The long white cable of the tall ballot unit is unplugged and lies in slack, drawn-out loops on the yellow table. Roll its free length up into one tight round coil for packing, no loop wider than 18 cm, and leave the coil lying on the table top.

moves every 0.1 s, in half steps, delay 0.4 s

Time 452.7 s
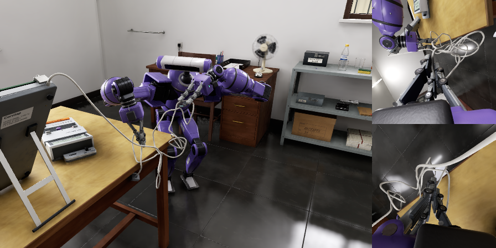C524 R454632512528595490405526484001e403606588 L501600557440541432527591531004e610610627

R501454504495500491500 L490460489
R497454503495502493500 L490460489
R494454502494502496500 L490460489
R494448500492500495500 L490460491
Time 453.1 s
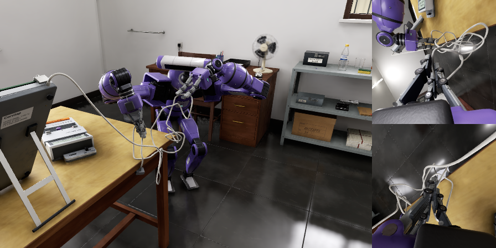C524 R455622513534593486407531483001e403603589 L499591554439541432527591530004e606605624

R495436504492498495500 L489458493
R494426507489500493500 L490454495e478472491
R495416510486500492500 L491456499e481472494
R497420516 L496470506
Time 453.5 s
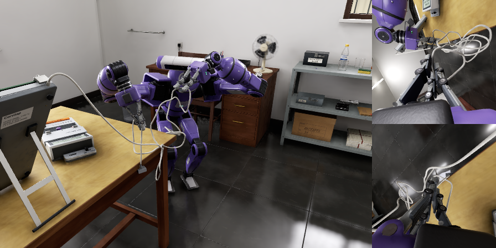C524 R454614513537591483408535483001e403601590 L496583551439541432527591530004e601601621

R496526508505502507500 L506502515
R502574489
hold
hold
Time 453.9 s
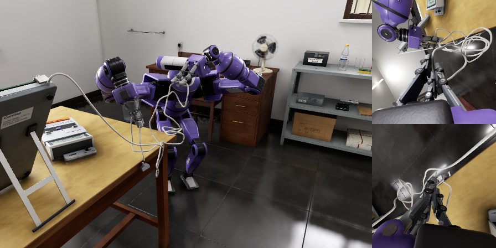C524 R453606511541589480409538482000e404599590 L494575548439541432527591531004e596595619

L500490511
hold
hold
hold
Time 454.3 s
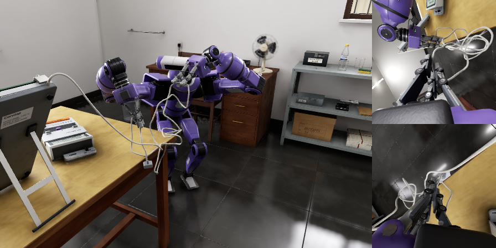C524 R453611511538591482408535484000e404600589 L494577549440541432527591531004e597596619

hold
hold
hold
hold
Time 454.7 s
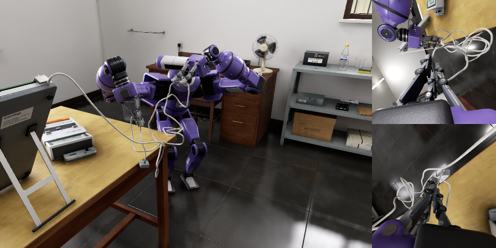C524 R453610512538591482408535483000e404600589 L494576549440541432527591530004e597596619

hold
hold
hold
hold
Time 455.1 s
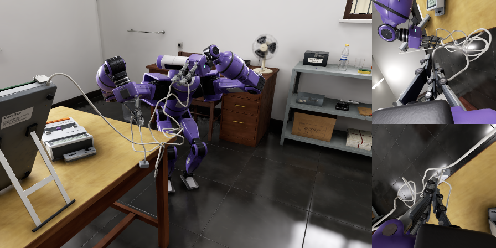C524 R453610512538591481408535483000e404600589 L494576550439540431527591530004e597596619

hold
hold
R500494500 L501494502
R499480503e509496495 L499482503e489500493
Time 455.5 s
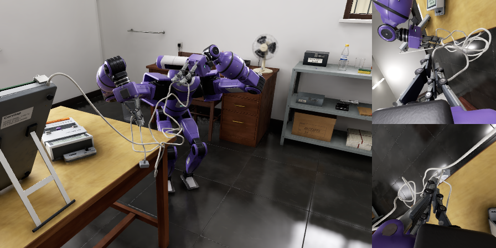C524 R453610512538591481408535483000e404600589 L494575550439540431527591530004e597596619

R500464504e512488493 L500466504e481496490
R499454503e519478493 L498452505e478484493
R499448503498500501500e521470494 L500446504e480472499
R499448503e518462498 L499448503e484466502
R500460500e513466501 L500462500e489472506
R502462499e513464501 L500464500e492470507
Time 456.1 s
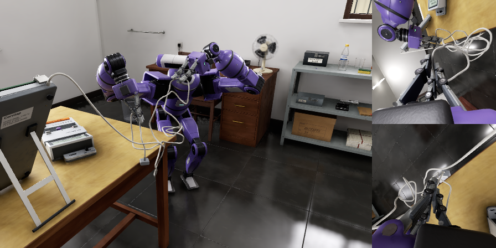C524 R453605512538591481408535483000e406599588 L494571550439541432527591530004e595596618

R500460500e514460503 L499458498498500501500e492466507
R500456500e514458503 L500456500e490464508
R500458500e514458503 L500458500e490464508
R501460497e516458503 L502458499e489464506
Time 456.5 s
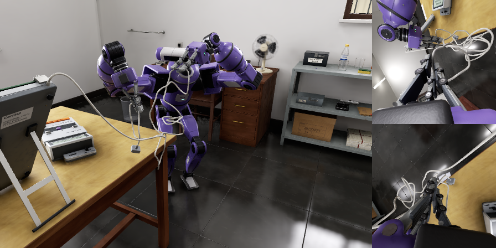C524 R452595513538590481408535483000e410591588 L494561551439541432527591530004e591589618

R501464497e515462501 L501462497e491468505
R500470500e513470501 L501472497e491474505
R500472500e513470501 L501474497e491476505
R501478497e511472502 L501476497500500500500e493478505
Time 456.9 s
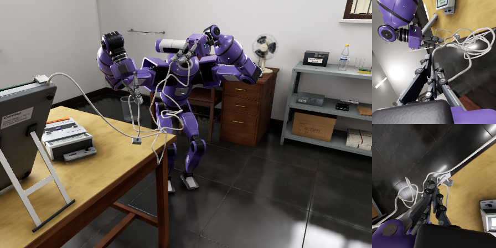C524 R452585513538590481408535483000e413582589 L494551551439540431527592529004e589581620

R501492497501500502500e512488498 L501490497e494492502
Re509502497 Le495504498
hold
hold
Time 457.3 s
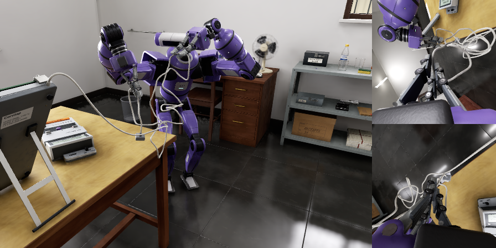C524 R452578512538590481408535483000e416575589 L494544550439540431527592530004e588575621

hold
hold
hold
hold
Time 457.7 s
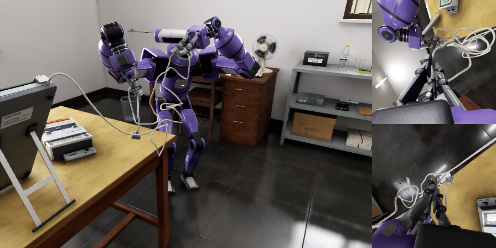C524 R453578512537591481408535483000e418574589 L494543549439541432527591530004e587575621

hold
hold
hold
L500500500
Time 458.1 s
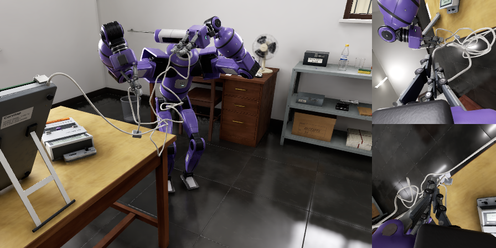C524 R453577512537591481408535483000e418574589 L494543550439540431527591530004e587575621

hold
hold
hold
hold
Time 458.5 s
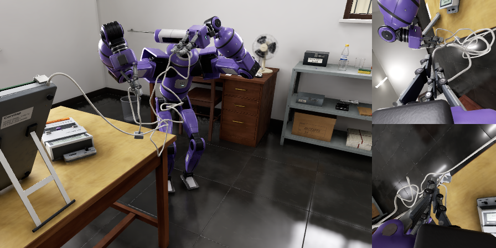C524 R453577512537591481408535483000e418574589 L494543550439540431527591530004e587575621

hold
hold
hold
hold
